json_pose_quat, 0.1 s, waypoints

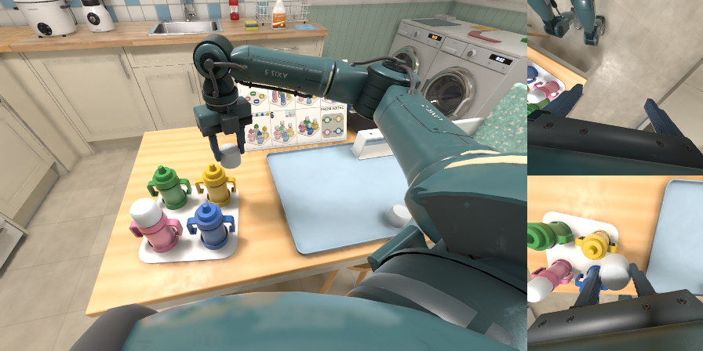R 488 -186 198, -1 0 -100, -6 -100 0, 50. L 262 360 372, 0 0 -100, 0 100 0, 110. Base. Head -32 45. Camera 99 -43 525, 60 -37 -71, -53 -85 0
{"right": {"position": [0.488, -0.186, 0.198], "rotation": [0.001, 0.999, -0.032, -0.007], "gripper": 0.050}, "left": {"position": [0.262, 0.360, 0.372], "rotation": [0.000, 0.000, -1.000, -0.001], "gripper": 0.110}, "base": [0.000, 0.000, 0.000], "head": [-0.554, 0.787]}

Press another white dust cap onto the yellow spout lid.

{"right": {"position": [0.513, -0.154, 0.195], "rotation": [0.000, 1.000, -0.028, -0.003], "gripper": 0.044}, "left": {"position": [0.263, 0.360, 0.372], "rotation": [0.000, 0.000, -1.000, 0.000]}, "base": [0.000, 0.000, 0.001], "head": [-0.549, 0.786]}
